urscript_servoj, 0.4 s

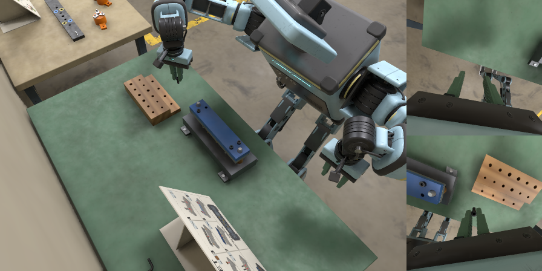R joints 144 57 -90 112 -71 103 -153, 453 -282 170, -1 -1 -100, 49 -87 0, 11. L joints 145 73 -85 126 112 -108 57, 371 333 173, 0 1 -100, 0 -100 -1, 42. Torso joints 341. Base. Camera 916 437 1028, -35 -44 -82, -76 65 -3
servoj([2.5092, 0.9908, -1.5702, 1.9461, -1.2475, 1.8006, -2.6660]) # right
rq_move(229) # right
servoj([2.5299, 1.2661, -1.4767, 2.2037, 1.9605, -1.8847, 1.0002]) # left
rq_move(157) # left
set_torso([0.341])
set_base([0.000, 0.000, 0.0000])

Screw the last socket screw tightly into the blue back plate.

servoj([2.4818, 0.7442, -1.5300, 1.9505, -1.2080, 1.7402, -2.7776]) # right
rq_move(255) # right
servoj([2.5299, 1.2668, -1.4765, 2.2032, 1.9605, -1.8844, 0.9990]) # left
set_base([0.000, 0.000, -0.0001])
